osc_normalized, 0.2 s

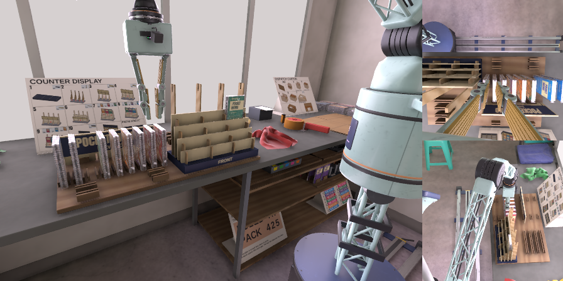R 719 500 204, -2 -1 -100, 60 80 -2, 20. Base. Camera 258 1009 354, 42 -84 -34, -89 -46 4

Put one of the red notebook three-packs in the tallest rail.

[0.117, -0.029, -0.085, 0.000, 0.005, 0.137, 0.77, 0.000, 0.000, 0.000]
